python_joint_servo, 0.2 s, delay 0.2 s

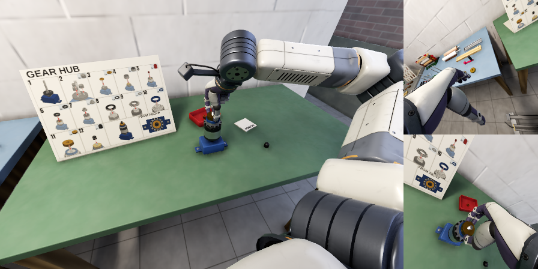R joints 143 73 -123 129 77 -87 77, 454 -332 1002, 0 0 -100, 91 -42 0, 31, tips 12 24 124, 25 69 125, 6 70 126, -10 42 56, -22 42 51. L joints -53 82 99 110 93 -98 13, 376 500 1089, 0 0 -100, -100 0 0, 96, tips 15 12 123, 21 -106 124, 4 -106 125, -13 -107 122, -28 -104 102. Torso joints 572. Base. Head -36 41. Camera 119 -49 1292, 62 -44 -65, -58 -81 0
right.servo_j([2.498, 1.275, -2.143, 2.257, 1.336, -1.525, 1.346])
right.gripper.move(0.031)
right.move_thumb(0.012, 0.024, 0.124)
right.move_index(0.025, 0.069, 0.125)
right.move_middle(0.006, 0.070, 0.126)
right.move_ring(-0.010, 0.042, 0.056)
right.move_little(-0.022, 0.042, 0.051)
left.servo_j([-0.929, 1.439, 1.722, 1.921, 1.623, -1.709, 0.221])
left.gripper.move(0.096)
left.move_thumb(0.015, 0.012, 0.123)
left.move_index(0.021, -0.106, 0.124)
left.move_middle(0.004, -0.106, 0.125)
left.move_ring(-0.013, -0.107, 0.122)
left.move_little(-0.028, -0.104, 0.102)
torso.move(0.572)
base.move(0.000, 0.000, 0.000)
head.move(-0.620, 0.711)

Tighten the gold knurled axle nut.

right.servo_j([2.424, 0.939, -2.183, 2.093, 1.541, -1.872, 2.242])
right.gripper.move(0.014)
right.move_thumb(0.020, 0.044, 0.119)
right.move_index(0.023, 0.059, 0.122)
right.move_middle(0.006, 0.057, 0.122)
right.move_ring(-0.011, 0.042, 0.056)
right.move_little(-0.021, 0.041, 0.052)
left.servo_j([-0.929, 1.440, 1.723, 1.919, 1.623, -1.710, 0.221])
